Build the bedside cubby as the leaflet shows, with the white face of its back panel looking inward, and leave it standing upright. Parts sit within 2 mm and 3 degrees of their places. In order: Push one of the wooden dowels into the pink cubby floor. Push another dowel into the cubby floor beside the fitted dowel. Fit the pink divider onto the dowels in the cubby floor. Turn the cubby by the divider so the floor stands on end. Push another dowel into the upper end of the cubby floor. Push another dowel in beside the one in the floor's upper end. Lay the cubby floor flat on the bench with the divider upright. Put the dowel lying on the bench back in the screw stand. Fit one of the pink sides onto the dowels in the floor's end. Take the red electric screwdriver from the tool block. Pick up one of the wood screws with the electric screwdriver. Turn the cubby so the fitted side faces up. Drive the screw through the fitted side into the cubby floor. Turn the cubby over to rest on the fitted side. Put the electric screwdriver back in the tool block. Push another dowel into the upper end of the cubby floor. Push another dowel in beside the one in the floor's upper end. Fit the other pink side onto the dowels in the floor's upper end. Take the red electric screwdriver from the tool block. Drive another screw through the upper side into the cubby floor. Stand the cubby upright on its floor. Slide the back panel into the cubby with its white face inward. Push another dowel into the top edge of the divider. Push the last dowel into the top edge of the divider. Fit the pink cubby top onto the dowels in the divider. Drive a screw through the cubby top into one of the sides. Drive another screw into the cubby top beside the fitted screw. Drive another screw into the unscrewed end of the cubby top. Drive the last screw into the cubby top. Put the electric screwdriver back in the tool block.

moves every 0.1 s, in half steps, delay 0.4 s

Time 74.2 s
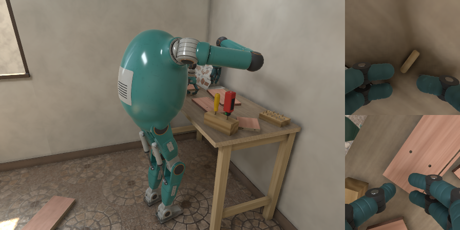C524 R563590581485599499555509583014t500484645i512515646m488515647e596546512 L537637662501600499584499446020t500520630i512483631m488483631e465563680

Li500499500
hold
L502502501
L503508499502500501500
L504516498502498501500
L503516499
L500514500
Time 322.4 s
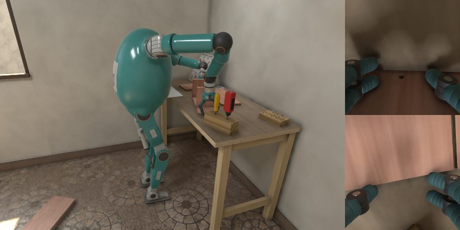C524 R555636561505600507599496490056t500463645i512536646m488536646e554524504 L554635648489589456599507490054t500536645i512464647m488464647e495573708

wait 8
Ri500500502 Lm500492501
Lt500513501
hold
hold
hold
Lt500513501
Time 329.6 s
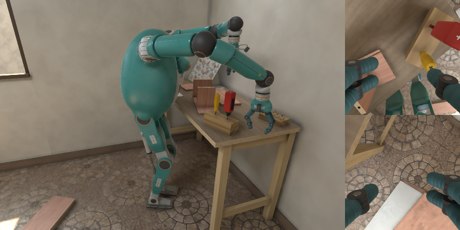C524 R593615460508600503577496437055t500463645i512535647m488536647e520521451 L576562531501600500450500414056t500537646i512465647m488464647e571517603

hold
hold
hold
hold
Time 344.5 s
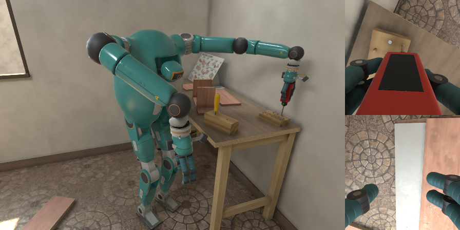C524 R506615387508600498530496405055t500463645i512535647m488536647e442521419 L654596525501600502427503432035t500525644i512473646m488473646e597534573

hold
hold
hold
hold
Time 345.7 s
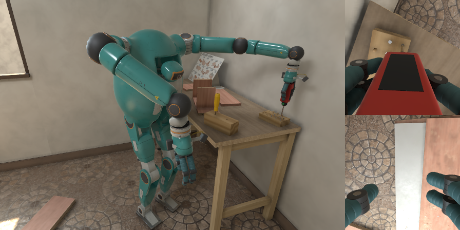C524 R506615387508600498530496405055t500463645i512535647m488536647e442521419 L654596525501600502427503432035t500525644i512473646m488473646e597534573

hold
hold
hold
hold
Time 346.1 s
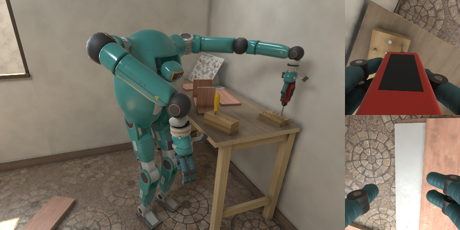C524 R506615387508600498530496405055t500463645i512535647m488536647e442521419 L654596525501600502427503432035t500525644i512473646m488473646e597534573

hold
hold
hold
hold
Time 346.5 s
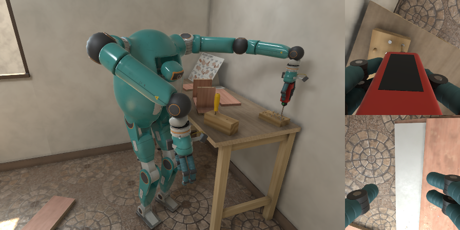C524 R506615387508600498530496405055t500463645i512535647m488536647e442521419 L654596525501600502427503432035t500525644i512473646m488473646e597534573

Lt500457476i500541479
hold
hold
hold
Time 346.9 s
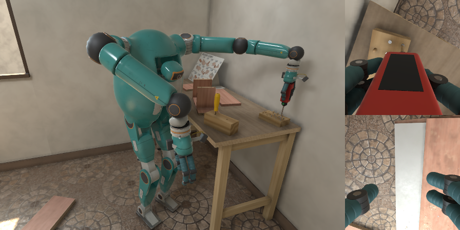C524 R506615387508600498530496405055t500463645i512535647m488536647e442521419 L654596525501600502427503432035t500525644i512473646m488473646e597534573

hold
hold
hold
L500478500
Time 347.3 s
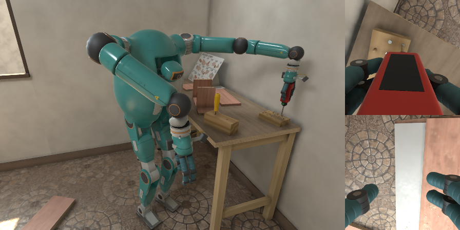C524 R506615387508600498530496405055t500463645i512535647m488536647e442521419 L654596525501600502427503432035t500525645i512473646m488473646e597534573

L500456500
L499438499
L489438497
L462440484499504501500
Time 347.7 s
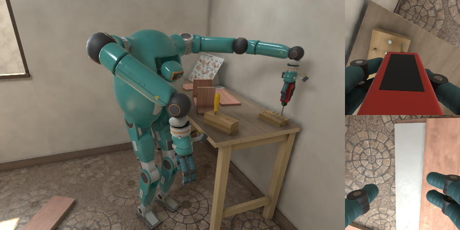C524 R506615387508600498530496405055t500463645i512535647m488536647e442521419 L653595525501600503426503432035t500525645i512473646m488474646e597534573

L432444471500508503500
L417444467501508501500
L414446467500508500500
L422452470500508500500
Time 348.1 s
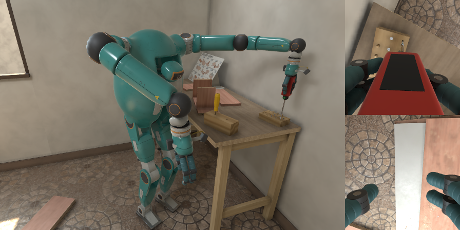C524 R506614387508600498530495405055t500463645i512535647m488536647e442521419 L652583524501600502426502433035t500525645i512473646m488473646e597528576

L434460476500506500500
L451470481499504501500
L463476486499504501500
L480486491
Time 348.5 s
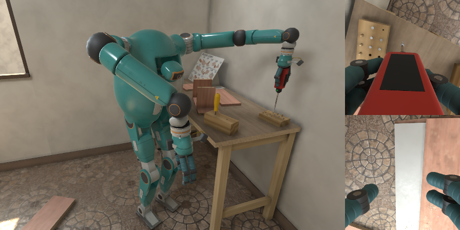C524 R506614387508600498530496405055t500463645i512535647m488536647e442521419 L632570516502600502421503438035t500525645i512473646m488474646e597522581

hold
hold
hold
B499501503
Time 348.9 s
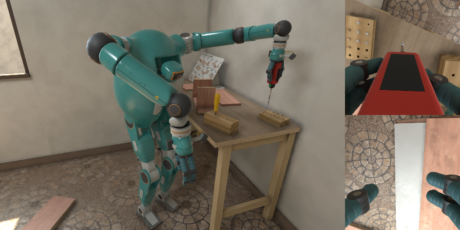C524 R506615387508600498530496405055t500463645i512535647m488536647e442521419 L624565513502600502420502440035t500525645i512473646m488474646e597520581

B497504511
B494507523
B491511536
L500498506 B489515547
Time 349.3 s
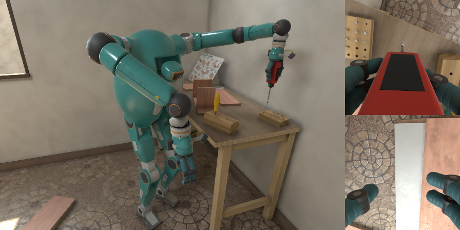C524 R506615387508600498530496405055t500463645i512535647m488536647e443521420 L624565513501600502420502440035t500525645i512473646m488474646e597520582

B486517556
B484519563
L498498501 B482521569
B481522574
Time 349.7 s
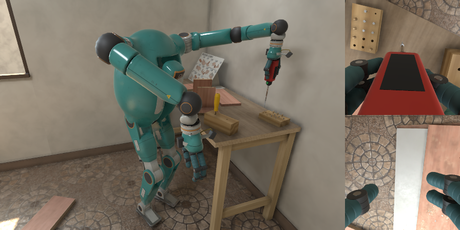C524 R519615395508600499538496407055t500463645i512535647m488536647e456521423 L626565530501600502425502434035t500525645i512473646m488474646e593520600

B481523576
B481523576
B481522573
B482520569
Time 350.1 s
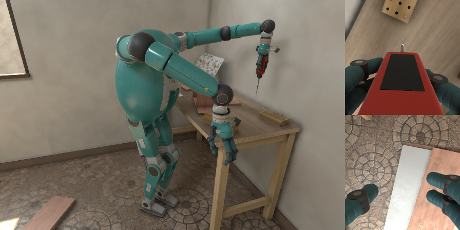C524 R553615423508600501558496418055t500463645i512535647m488536647e482521435 L626565580501600502442502418035t500525645i512473646m488474646e579520636

B484519563
B486517555
B489514545
B491510535
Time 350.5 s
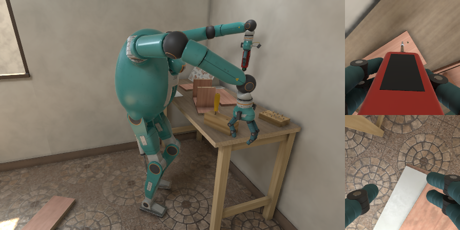C524 R576615453508600502573496432055t500463645i512535647m488536647e507521453 L617566622500600502460502409035t500525645i512473646m488474646e557520671

B494507523
B497503511
hold
hold
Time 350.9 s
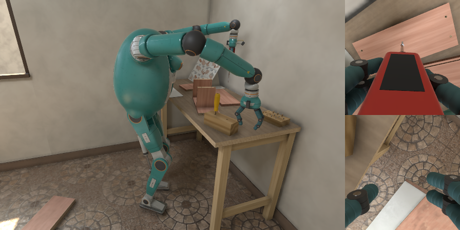C524 R590614481507600503583496444055t500463645i512535647m488536647e521521467 L603566653500600502475502403035t500525645i512473646m488474646e538520690

hold
hold
hold
hold
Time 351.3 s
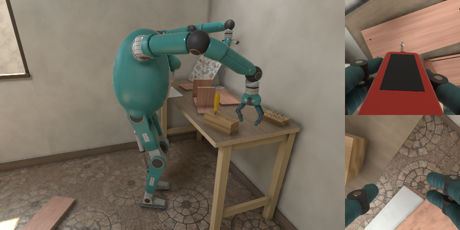C524 R592615485508600504584496447055t500463645i512535647m488536647e522521469 L600565658500600502477502403035t500525645i512473646m488474646e536520693

hold
R496490526500484500500t500501500i500498500m500498500
R492478555500466502500t500505500i500495500m500495500
R490470575500454502500
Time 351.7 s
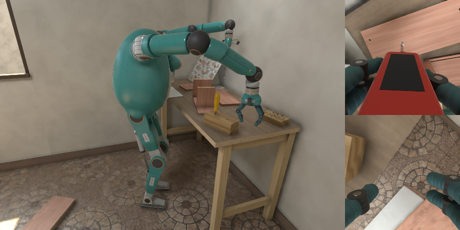C524 R592615485508600504584496447055t500463645i512535647m488536647e522521469 L600565658500600502477502403035t500525645i512473646m488474646e536520693

R487468585500450502500t500501500i500499500m500499500
R485468589500448502500t500509499i500492499m500492499e516478525
R485468587500446502500t500502500i500498500m500498500e518478529
R483468588500446502500t500509498i500492498m500492498e518482529
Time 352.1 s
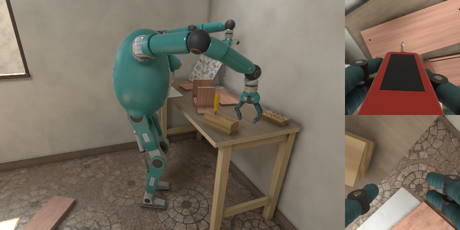C524 R591611495506600505594496466048t500467645i512532647m488532647e523519471 L600565658500600502477502403035t500525645i512473646m488474646e536520693

R481470590500446502500t500498500i500502500m500502500e520486531
R479470590500446502500t500497501e521486533
R477472588500446500500e519486533
R473474588500448500500e519486535
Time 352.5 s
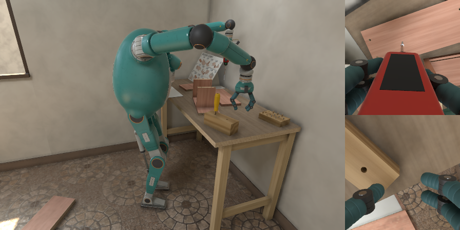C524 R588604513503600507600497501040t500471645i512528646m488528646e527514476 L600565658500600502477502403035t500525645i512473646m488474646e536520692

R469474589500448500500e519488537
R467478587500446498500e519488539
R465480587500446498500
R461484587500446498500
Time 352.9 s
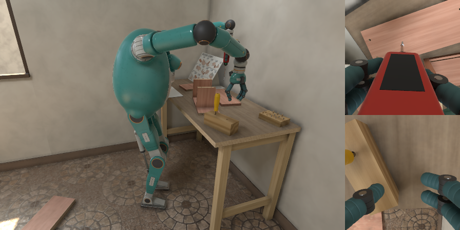C524 R582597535499600506589498545043t500469646i512529646m488530646e531511483 L600565658500600502477502403035t500525645i512473646m488474646e536520693

R459484589500448498500
R457488588500448498500e518490555
R454492586498446498500
R454496584498448496500
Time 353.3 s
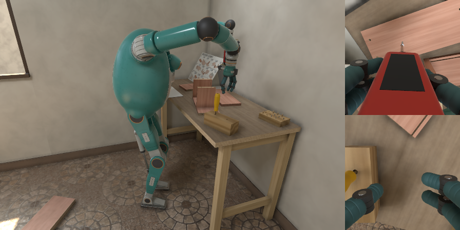C524 R575593552498600505567497574044t500469646i512530646m488530646e535509492 L600565658500600502477502403035t500525645i512473646m488474646e536520693

R456500580498450496500
R461504569498456496500
R466506559498462498500e508500556
R471506546498470498500
